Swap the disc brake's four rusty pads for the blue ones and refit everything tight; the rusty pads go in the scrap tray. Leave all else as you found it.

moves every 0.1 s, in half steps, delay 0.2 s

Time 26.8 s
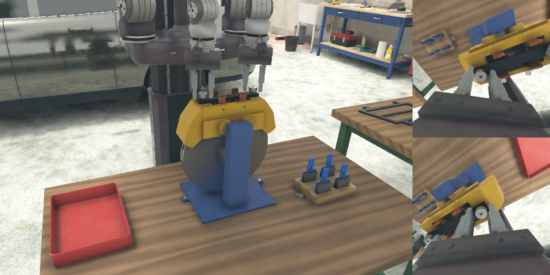C527 R496582473500600500400500497035e470466501 L533581488500600500401500515035e532464524

R499498502500586500500 L499500502500588500500
R499498502501608498500 L499500502500608500500
R499498502501610498500 L499498502500610500500
R499498502500612500500 L499498502500612500500
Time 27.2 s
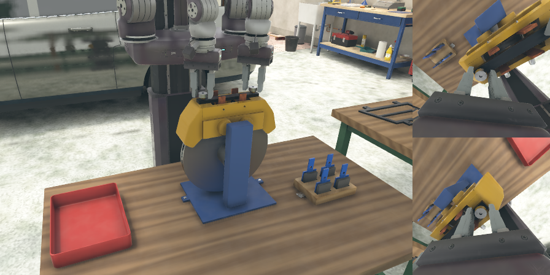C527 R496582473500600500413500548035e470466501 L534582488500600500423500563035e532464524

R499498502500612500500 L499498502500612500500
R499500502500612500500 L501498503500612500500
R499500502500612500500 L501498503498612499500
R499498502501612498500 L499500502500612500500
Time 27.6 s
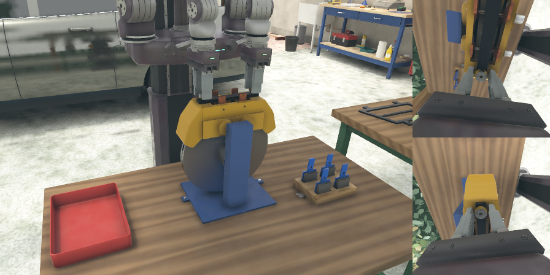C527 R496582473500600500466500594035e470465501 L534581488500600500484500599035e532464524

R499498502501612498500 L498500503501612498500
R499498502500612500500 L499498502500612500500
R499498502500612500500 L499498502500612500500
R499498502501610498500 L499498502500610500500
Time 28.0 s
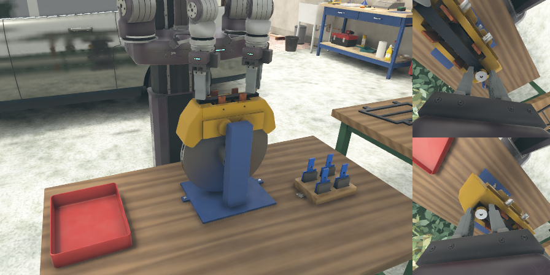C527 R496582473500600500547500588035e470466501 L534582488500600500562500579035e532464524

R499500502501612498500 L499498502501612498500
R499500502501612498500 L499498502499610497500
R499498502501610498500 L499498502500610500500
R499498502500612500500 L499498502500612500500
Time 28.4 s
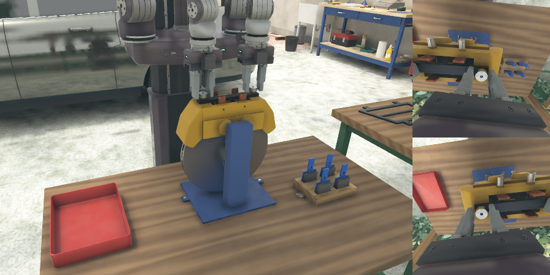C527 R496582473500600500597500526035e470466501 L534581488500600500600500508035e532464524

R501498503500612500500 L499498502500612500500
R501498503501610498500 L499500502500612500500
R498498503501610498500 L499498502498612499500
R498498503500612500500 L499498502498612499500
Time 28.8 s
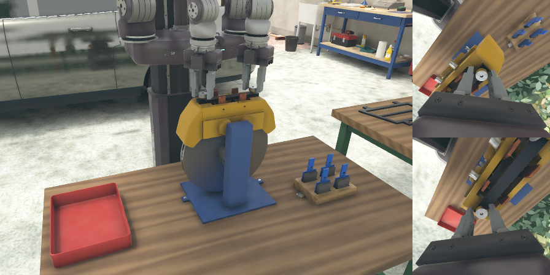C527 R496582473500600500579500438035e470466501 L534582488500600500566501425035e532464524

R499498502500612500500 L499498502501612498500
R499498502501612498500 L499498502501610498500
R499500502501612498500 L499498502498612499500
R499500502500612500500 L499498502498612499500
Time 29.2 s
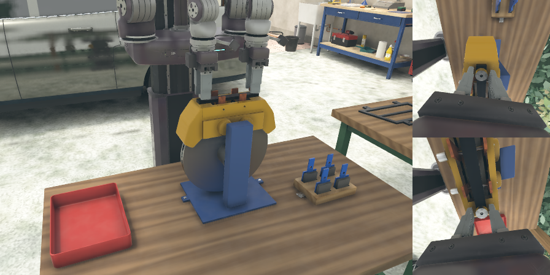C527 R496582473500600501508501400035e470466501 L534581488500600501490501401035e532464524

R499498502500604500500 L501498503500604500500
R501498503500566500500 L501498503500566500500
L499500502500524500500
hold
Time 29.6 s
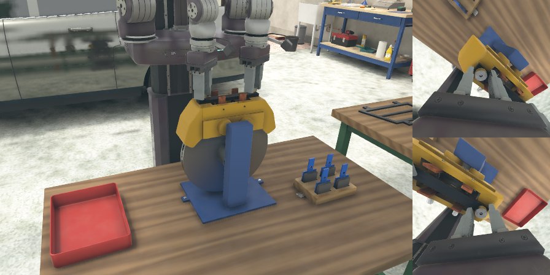C527 R496582473500600501445501417035e470466501 L534581488500600500431500428035e532464525

R499498502498500499500
hold
hold
R499498502500500500465 L499498502500500500465
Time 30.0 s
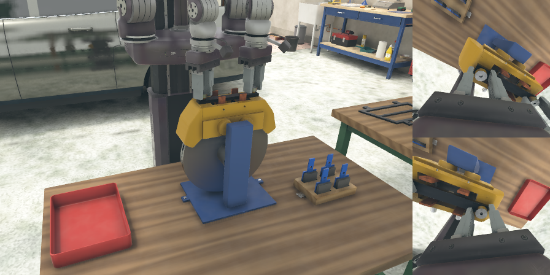C527 R496582473500600500441500419035e470466501 L534582488500600500427500431035e532464524

R497500501
L500496500
hold
R499500502500492500500 L500496500498492499500
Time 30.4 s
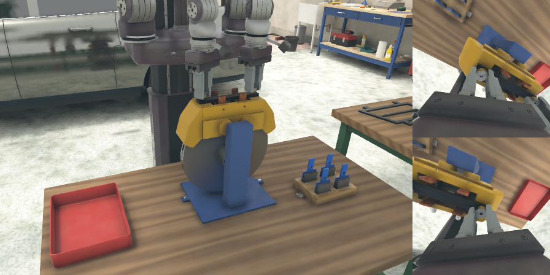C527 R496582473500600500441500419023e470466501 L534582488500600500427500431023e532464524

R499500502500454500500e500502500 L500496500498454499500e500494496
R499500502499412502500 L500496500500412500500
R499500502499392502500 L500496500500392500500
R499500502499388502500 L500496500500388500500
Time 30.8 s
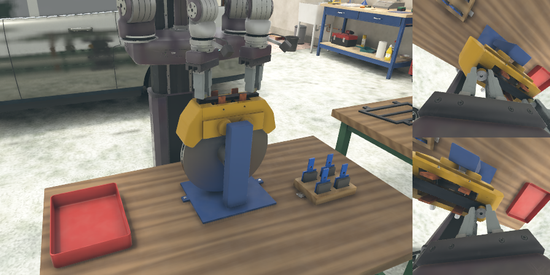C527 R496582473500600500461500408023e470466501 L534582488500600500445500417023e532464523

R498500503499388502500 L500496500500388500500
R498500503499388502500 L502496501498388499500
R498500503499388502500 L501496503498388499500
R498500503499388502500 L501496503499388502500
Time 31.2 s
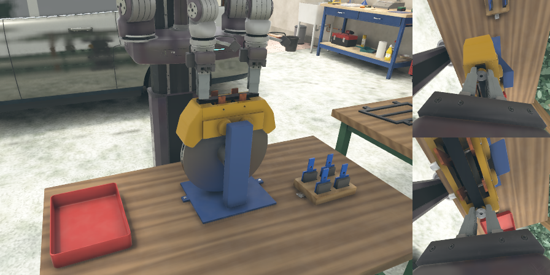C527 R496582472500600500541500409023e470466501 L534582488500600501523500403023e532464524

R498500503499388502500 L501496503499388502500
R498500503499388502500 L501496503500388500500
R498500503499388502500 L501496503500388500500
R498500503499388502500 L498496503500388500500
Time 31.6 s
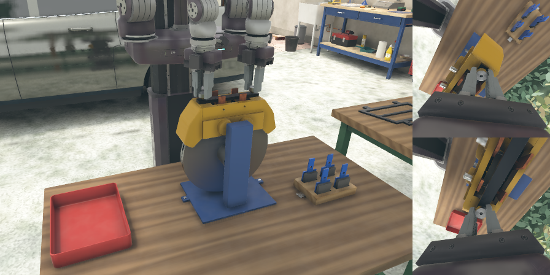C527 R496582472500600500595500468023e470466501 L534581488500600500587500451023e532464524

R498500503499388502500 L498496503500388500500
R496500503499390502500 L498496503499390502500
R496500503497388501500 L498496503499390502500
R496500503497388501500 L498496503500388500500
